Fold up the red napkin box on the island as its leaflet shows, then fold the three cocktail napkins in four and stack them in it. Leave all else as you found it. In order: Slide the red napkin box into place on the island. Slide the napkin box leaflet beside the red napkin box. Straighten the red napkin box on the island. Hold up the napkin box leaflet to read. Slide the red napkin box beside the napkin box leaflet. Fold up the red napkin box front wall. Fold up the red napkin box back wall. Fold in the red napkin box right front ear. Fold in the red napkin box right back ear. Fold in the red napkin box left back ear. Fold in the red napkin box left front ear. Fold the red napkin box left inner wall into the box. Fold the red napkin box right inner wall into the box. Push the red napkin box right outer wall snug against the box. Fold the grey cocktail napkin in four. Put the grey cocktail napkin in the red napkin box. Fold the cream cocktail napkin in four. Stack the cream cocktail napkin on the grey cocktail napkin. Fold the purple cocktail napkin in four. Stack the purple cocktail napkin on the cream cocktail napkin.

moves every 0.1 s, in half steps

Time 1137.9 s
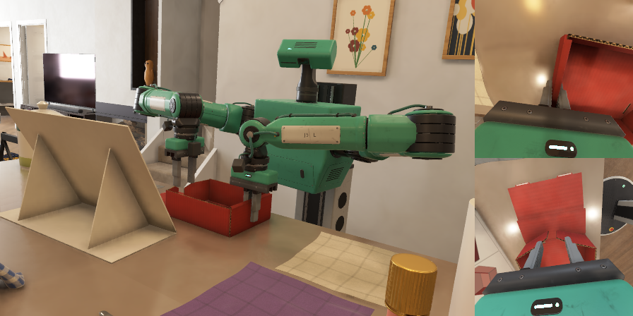C511 R467575523500600500559501581046e424524605 L513586486500600499419500559009e601522459

hold
hold
hold
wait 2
L499522504501502498508
hold
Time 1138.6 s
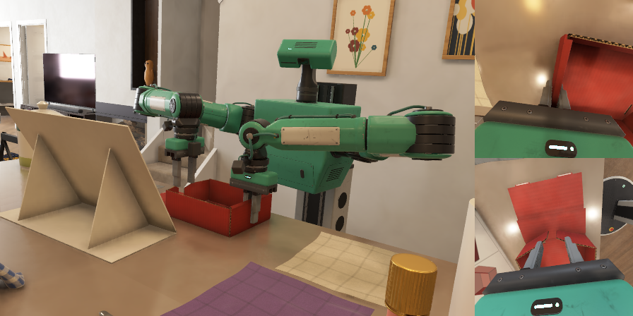C511 R467575523500600500559500581046e424524605 L513588486500600499420501559010e601523459

L499518504
L501508503502500501500
L501502504
hold
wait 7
L501502504500500500510
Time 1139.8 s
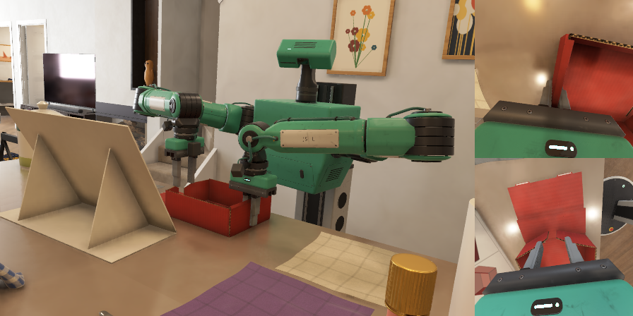C511 R467575523500600500559500581046e424523605 L513589486500600500419500559009e601523459

L501502504500500500503
L499500504
L499498502500500500504
L499498502
hold
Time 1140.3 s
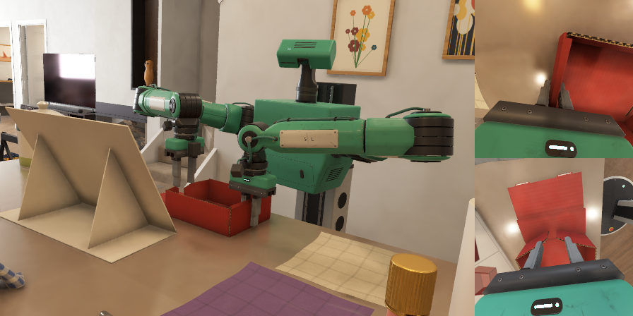C511 R467575523500600500559500581046e424523605 L512589487500600500419500559017e600523459

L499500502
hold
hold
hold
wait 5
L505498504506500496500
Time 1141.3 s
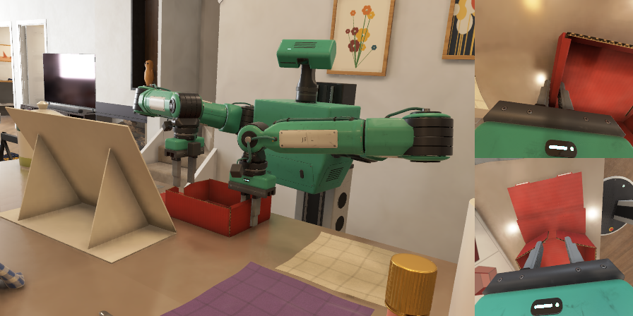C511 R467575523500600500559500581046e424523605 L512589487500600500419500559017e600523459

L506496508510500491500
L509496512515502488500
L508496513517500487497
L510494514520500486509
L509492516521500484500
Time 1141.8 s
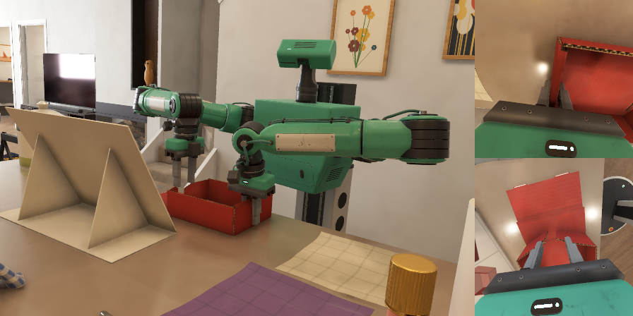C511 R467575523500600500559500581046e424523605 L514588489510599514419500559015e598525459

L511492517523500483500
L511494517523500483500
L512494515523500483500e483506500
L510492514521502484497
R499502502 L510492512519502483500
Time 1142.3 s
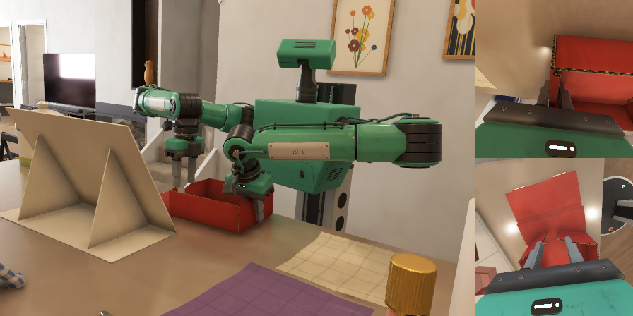C511 R467575523500600500559500581046e424524605 L517587492524591533420500559016e595527459

L510494512518500485500
L509496512517500487500
L509498510515502488500
L506498506510502491500
hold
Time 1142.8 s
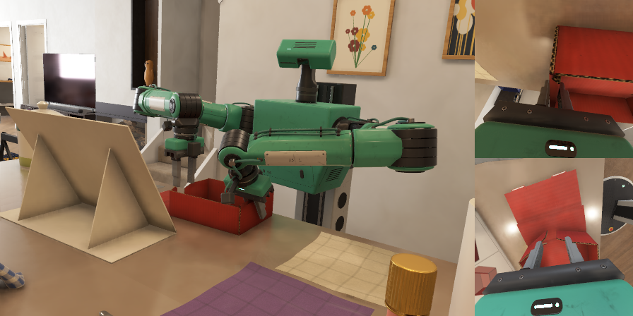C511 R467575522500600500559500581046e424524605 L519585494532584544420500559016e593529458

hold
hold
hold
L505502504
hold
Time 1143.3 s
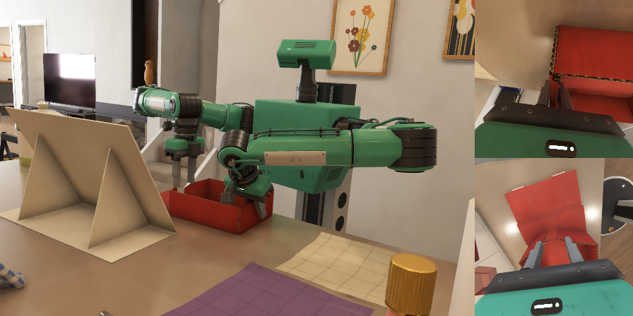C511 R467575522500600500559500581046e424524605 L519585494532584544420500559015e593529458

hold
L503502503503500497497
hold
hold
hold
hold
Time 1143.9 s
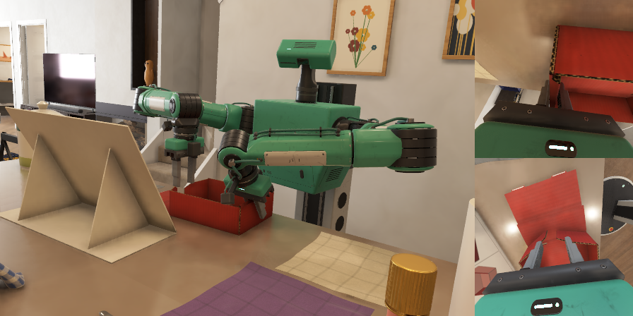C511 R467575523500600500559500581046e424524605 L519585494532584544420500560015e593529458

L503500503501498496497
L503496503501496496500
L501494503501492496500
L501494503501490498497
L500496500501490498497
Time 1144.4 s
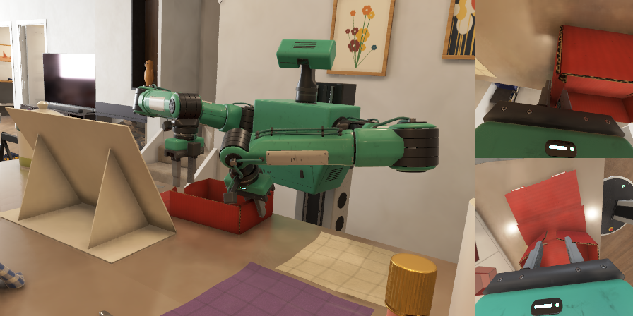C511 R467575523500600500559500581046e424524605 L519584495530584545416500555012e594529458

L500498500501492498497
L500500500501494498500
L501500503501498498497
L501498503
hold
hold
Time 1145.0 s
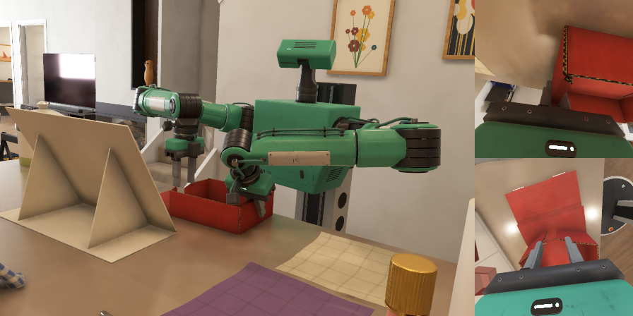C511 R467575523500600500559500581046e424524605 L519584494529584547414501552009e595529458

hold
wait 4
L501502504
L501508504
L501512504
L501516504
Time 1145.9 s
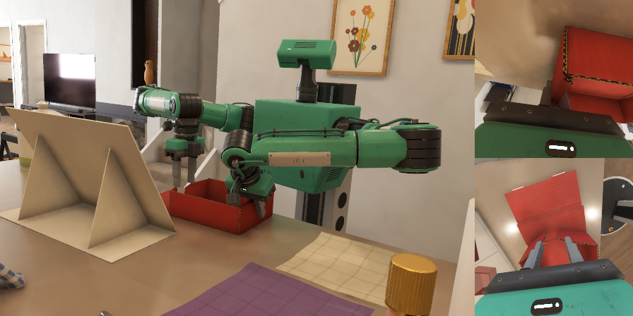C511 R467575522500600500559500581046e424524605 L519585494529584547414500552009e595529458

L501518503
L501520503
L501520504
L501520504
L501520504
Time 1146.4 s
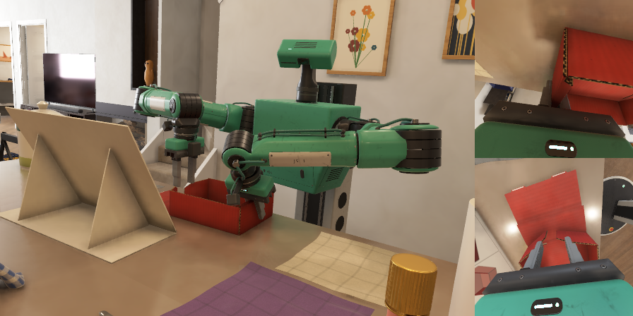C511 R467575523500600500559500581046e424524605 L519586494528585545414500552009e595529458

L501522504
hold
hold
L502520507
L502522507
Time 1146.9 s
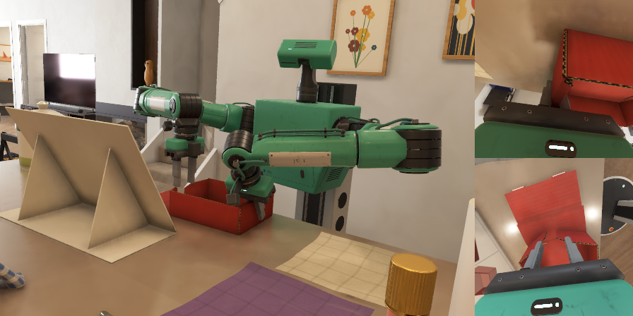C511 R467575523500600500559500581046e424524605 L518586494527585544414501552009e595530458

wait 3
L502522507
hold
hold
L502524507506500494495
L502526507508500494495
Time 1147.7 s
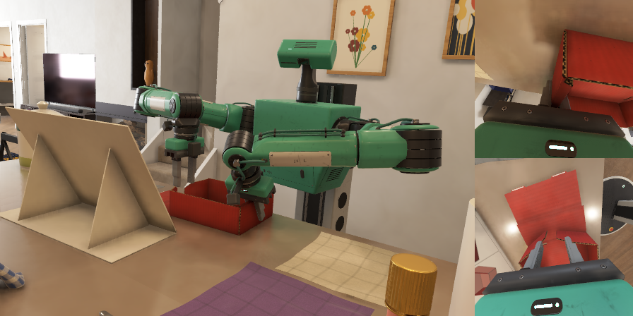C511 R467575523500600500559500581046e424524605 L518587494527586544414500552009e595530458

L502526507509500493495
L502528507
hold
hold
L502530507
hold
hold
L502528507
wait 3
L502530507
hold
hold
L502528507
hold
hold
L502528507509500493510
L502528507509500493504
hold
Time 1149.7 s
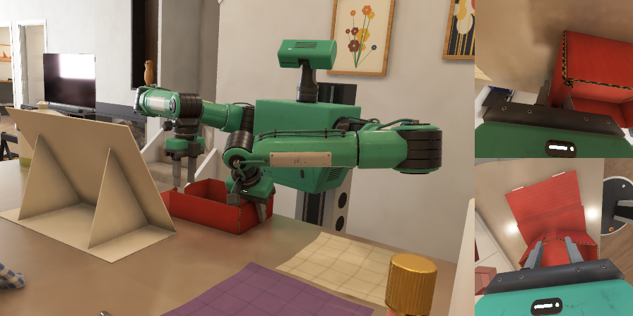C511 R467575523500600500559500581046e424524605 L518587494526586543414500551014e595530458

L504522508
hold
hold
L506522508
hold
hold
L506524508
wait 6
R500498500
R498494499
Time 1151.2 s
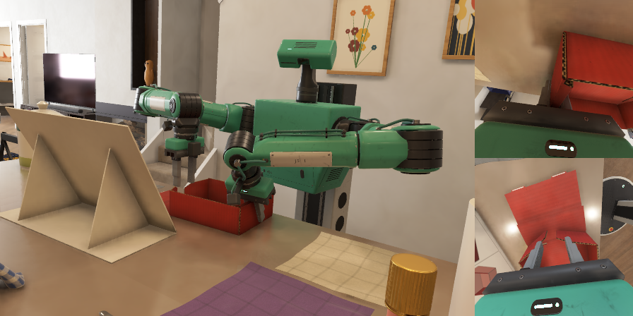C511 R467575523500600500559500581046e424524605 L518587494525587543414500551013e595530458

R499488497
R499486497500498500500
R501486498500484500500
R501486496500470500500
R506484496500464500500
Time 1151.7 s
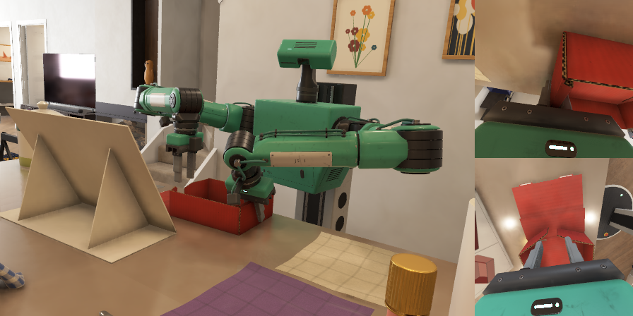C511 R467571522500600500547500588046e424523604 L518587494525587543414500551013e595530458

R508484494500464500500
R513486494500462500500
R515488493500462500500
R518490492500464500500e510492483
R520492490500464500500
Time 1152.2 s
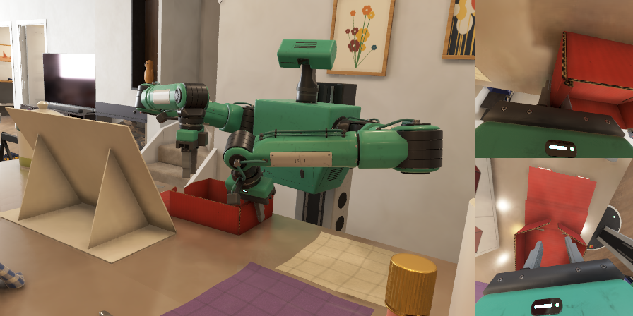C511 R471568520500600500514500599046e426522601 L518587494525587543414500551013e595530458

R522496491500464500500
R523502489500462500500
R523508489500462500500
R523514489500464500500
R522518491500464500500
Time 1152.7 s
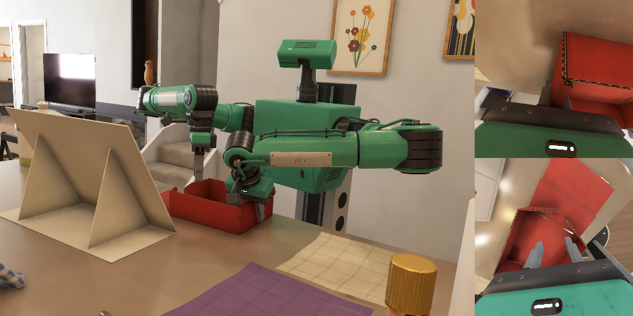C511 R478569517500600500479500598046e428523596 L518587494525587542414500551013e595530458

R520522490500464500500
R517526493501464498500
R515528495501464498500
R513530494500464500500
R510532495500464500500
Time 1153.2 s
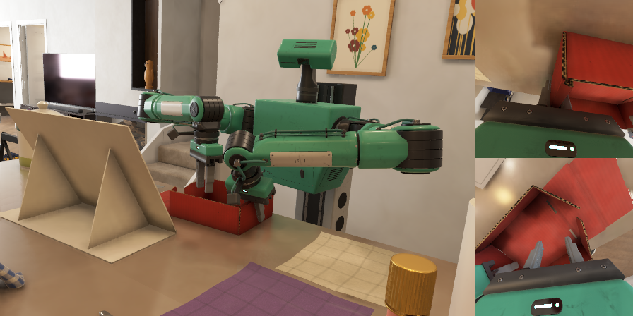C511 R482576515500600500448500585046e430528592 L518587494525587542414500551013e595530458

R505530498500464500500
R503530499500462500500
R502528501500462500500
R502526501500464500500
R499524502500464500500
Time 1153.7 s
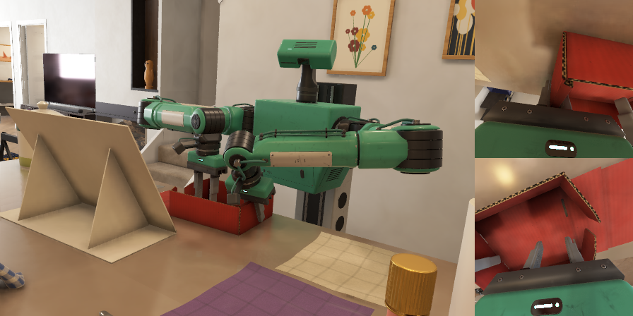C511 R483584515500600500422500563046e430533591 L518587494525587542414500551013e595530458

R499524502500466500500
R499520502500478500500
R499518502
hold
R498504499
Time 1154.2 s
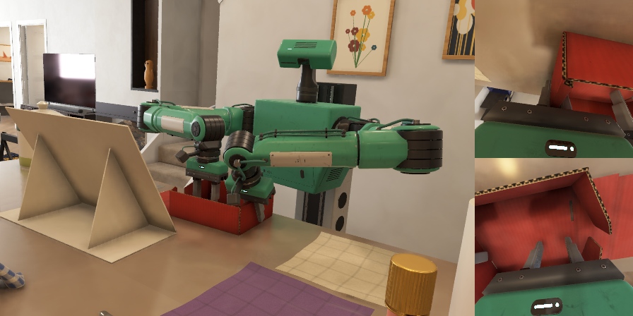C511 R483588515500600500414500551046e430536591 L518587494525587542414500551013e595530458

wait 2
R499500502
hold
L507522509512502490487
hold
R500500500 L508522507
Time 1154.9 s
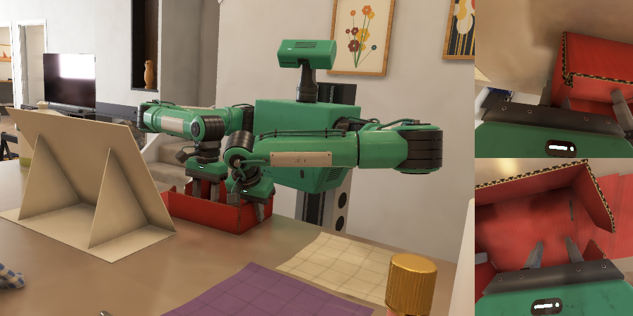C511 R483588515500600501414500552046e430536591 L518587494525587542414500551010e595530458

hold
hold
hold
hold
hold
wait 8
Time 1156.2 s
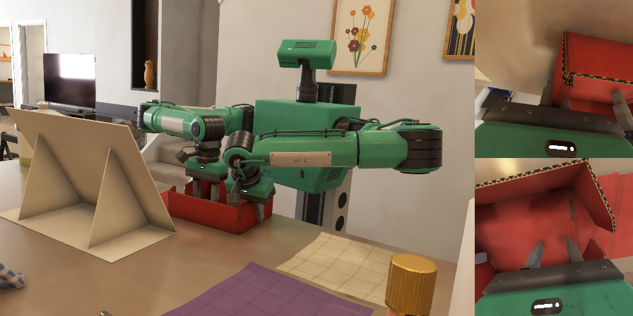C511 R483588515500600500414500552046e430536591 L518587494525587542414500551009e595530458

L510522508509502486510
L511522506507502481511
L513522505506502479500
L513522505506502479506
L514520503504502476500
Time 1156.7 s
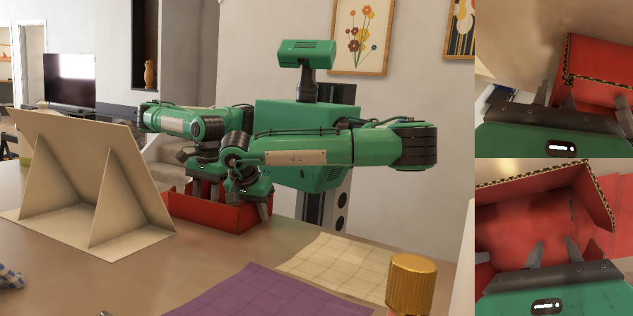C511 R483588515500600501414500552046e430536591 L519587493532587538415509551026e593529458

L514520503502502475505
L514520503502502475500
L513520505504502476500
hold
L508520507
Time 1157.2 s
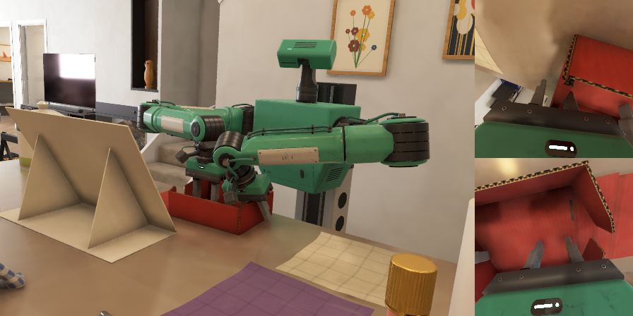C511 R483588515500600501414500552046e430536591 L520587492540585534416520550032e589527459

hold
hold
R500488500 L506514506511502487504
R500476500 L506510506
R501470498 L504504506
R499468497 L502498505510502491500
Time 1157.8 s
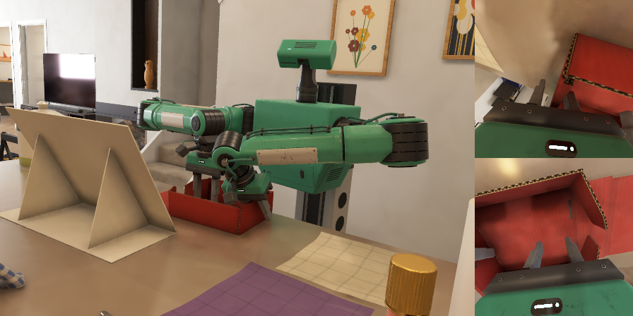C511 R483584515500600501414500552046e430534591 L520587493542584535416521550036e588527459

R498464499 L501494504506502496500
R497462503 L499488504503502499500
R494462506e501474504 L499482504496502505500
R489460507 L497478503492502510500
R483458511 L497476503489502513500
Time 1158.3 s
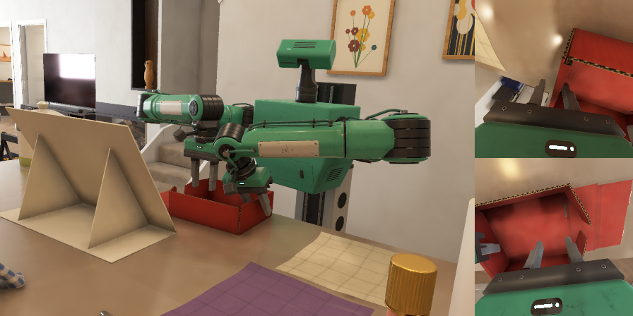C511 R481574515500600501414500552046e430528592 L520583493538587531416518551036e589525459

R476462513 L497476503489502513500
R469468516 L496474505489502513500e509478503
R464474519 L495472502489502513500e511476504
R457478525 L497472503489502513500
R455484526 L499470502488502515500
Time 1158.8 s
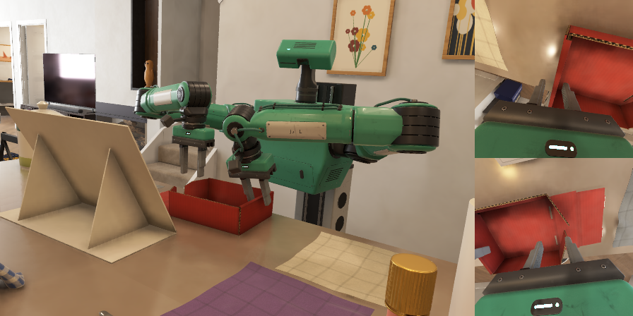C511 R471566520500600501414500552046e427524598 L519576493527594521415513551036e593519460

R450492527501500503500 L499470502488502515500
R449498529 L498470506488502515500
R449502531 L494472506489500513500
R446506532499500502509 L490472511489500513500
R448510532 L483480513488502515500
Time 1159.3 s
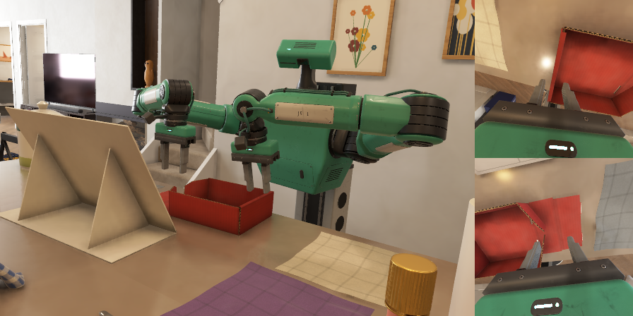C511 R457567527499600501414498552055e421526609 L517568494514598511414507551036e597515461

R448512532501498503500 L479486516488502515500
R451514531 L479498518488502515500
R453516530 L479506518489502513494
R456520529501500503500 L482516515492502512500
R458520528 L485522512495500509500e489500500
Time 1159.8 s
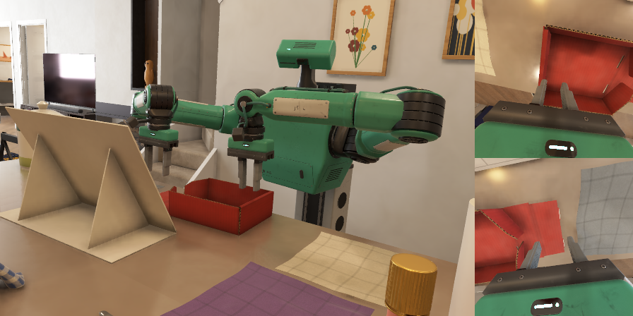C511 R444571534497600502414497551055e417529620 L511570498503600501414502552030e595513462

R463522525 L492528510e487504500
R466524524501500503500 L495530507
R469528521 L496532505
R475526517 L499530504
R478526515501500503500 L501528504
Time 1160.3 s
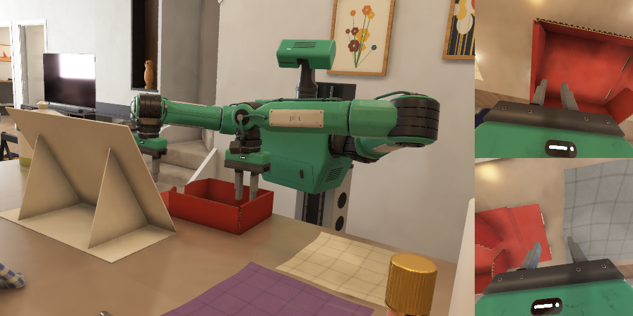C511 R436578540496600503414495551055e415533627 L509578499502600500414501551030e593516461

R483526513e497504514 L501528503
R488526510e498508506 L501526503
R488522509e498514506 L502524501
R491522507e499512502 L502522501
R494520506 L502520501
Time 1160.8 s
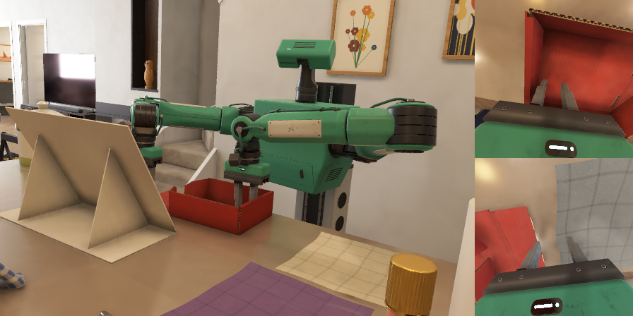C511 R432585542495600503414494551055e415535630 L509585499502600501414501551030e592519460

R494514504499500502500 L502516501
R496514505 L502514501
R499508504 L502510501
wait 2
R501498503
hold
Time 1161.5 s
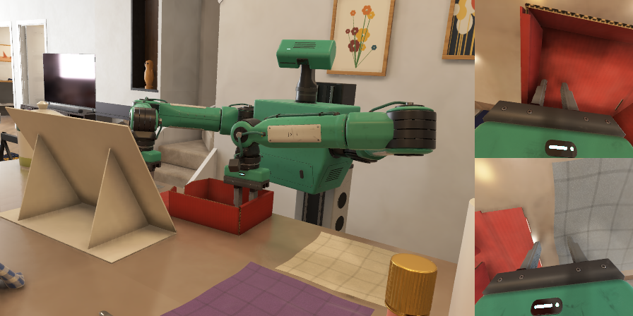C511 R431588542495600503414494551055e414536631 L510588499502600500414501551030e592521460

hold
hold
L502498501
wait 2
L502502501499500502500
L500512500499500504500
L500520500499500504500
L501522503
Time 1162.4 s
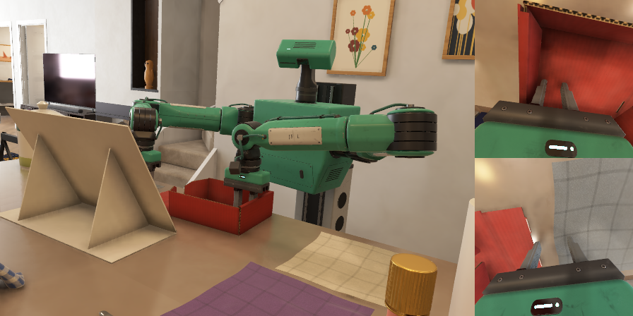C511 R431588542495600503414494551055e414536631 L509590499500600500414500551030e593522460

L501522503
L501524503
hold
hold
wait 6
R500500500
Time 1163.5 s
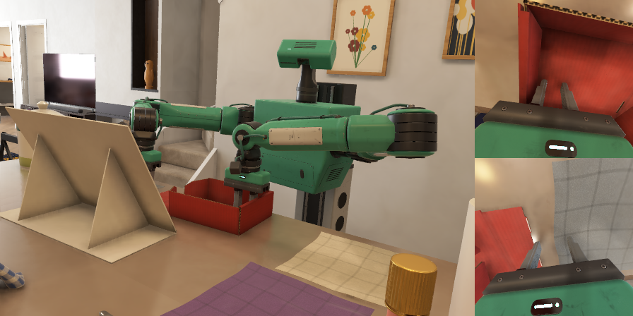C511 R431588542494600503414494551055e414537631 L509590499500600499414500551030e592522460

R503504499
R503506499
R503506499
R503504499
R503504499
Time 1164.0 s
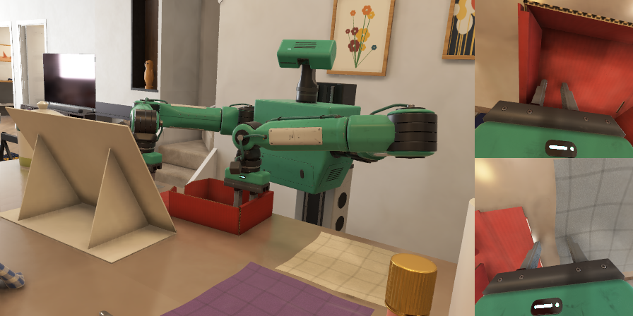C511 R432589542494600503414494551055e414537631 L509590499500600499414500551030e592522460

hold
R500502500
R500502500
hold
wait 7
R503500499
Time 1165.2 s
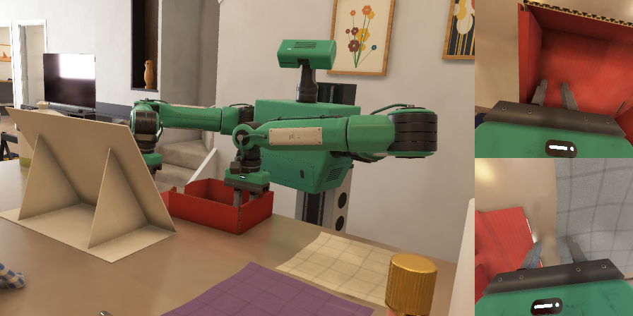C511 R432590542495600503414494551055e414538631 L509590499500600499414500551030e592522460

R507500498
R508500496
hold
R503498497501498498500
hold
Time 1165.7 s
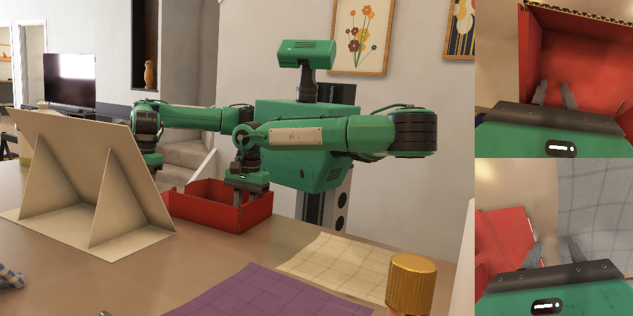C511 R433590542495600503414494550054e414537630 L509590499500600499414500551030e592522460

R505498498500500500500
R505496498
R505492498
R505490498
R506486496
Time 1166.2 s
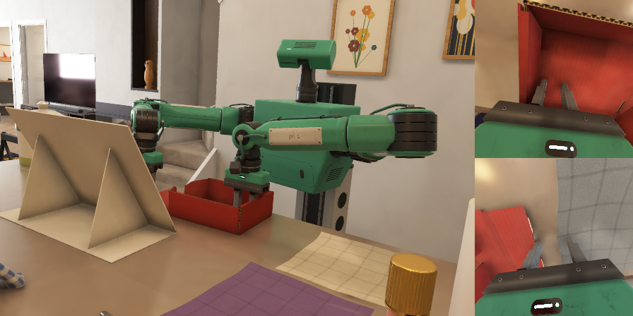C511 R433588542494600504414493551054e415537630 L509590499500600499414500551030e592522460

R508482496
R508478494
R511478493
R511476493
R511476493
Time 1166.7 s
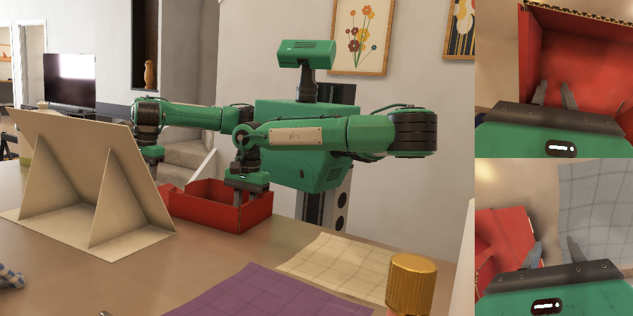C511 R434583541494600504414493551053e415535629 L509590499500600499414500551030e592522460

R508484494
hold
hold
hold
R508500494496500492500
R511500493492500487500
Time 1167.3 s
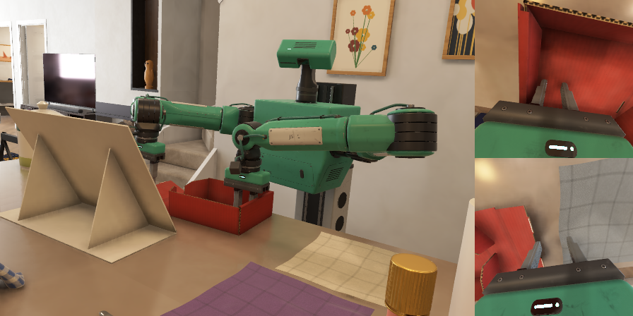C511 R435581541496600503414495551053e415534629 L509590499500600499414500551030e592522460

R511502493489498483500
R511502493489498483500
R513500494490500481500
R513500492488500481500
R513498492488500481500
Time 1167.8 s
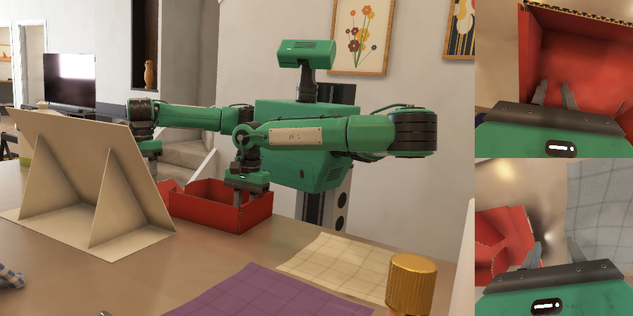C511 R436581540511599494414512550054e414538634 L509590499500600499414500551030e592522460

R516494491490500481500
R517492489490498481500
R519492490488498479500
R519490490487500478500
R519488490487500478503
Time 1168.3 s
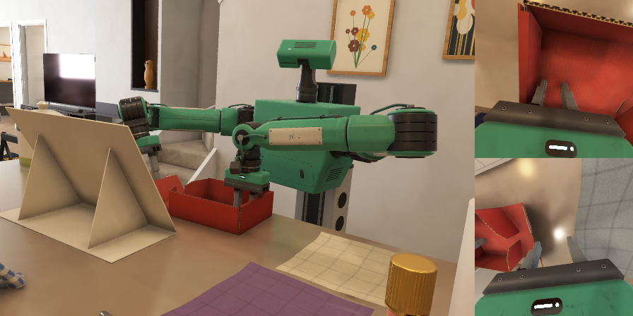C511 R440578538528595484418533548054e414542637 L509590499500600499414500551030e592522460

R519488490487500478503
R519490488487500478500
R519490488488500479500
R519488488488500479500
R522490487487500478500e501514504
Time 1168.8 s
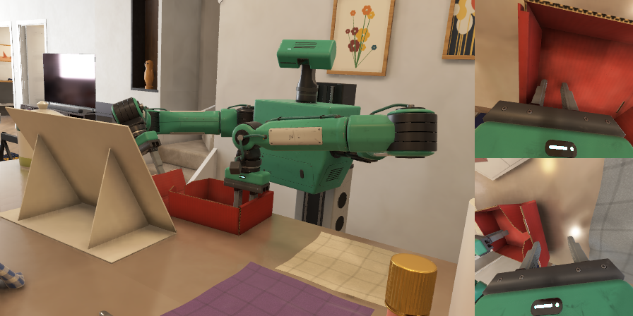C511 R444576535546585474427553543057e414547640 L509590499500600499414500551030e592522460

R522492487487500478503e501520509
R521494488488500481500e501520503
R521496488490500481500
R521496488490500481500
R519498488489500483503
